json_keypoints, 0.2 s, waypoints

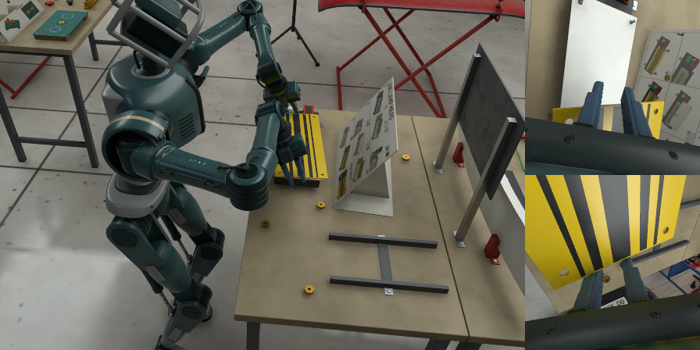R 441 -97 200, 41 -21 -88, 91 18 38, 25. L 409 252 194, 37 34 -87, 93 -4 37, 24. Base. Camera 416 -1114 1092, -5 75 -66, 99 10 3
{"right": {"points": [391.7, -71.8, 305.7, 421.1, -101.5, 191.1, 461.7, -93.4, 208.1]}, "left": {"points": [364.7, 211.5, 298.4, 428.9, 250.9, 202.4, 388.2, 252.8, 186.1]}, "base": [0.0, 0.0, 0.000]}

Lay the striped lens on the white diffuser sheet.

{"right": {"points": [389.7, -65.1, 308.0, 419.6, -91.4, 192.7, 459.8, -83.8, 209.8]}, "left": {"points": [363.9, 204.2, 301.7, 429.2, 240.4, 205.2, 388.9, 242.3, 188.5]}, "base": [-3.6, 3.3, 0.003]}
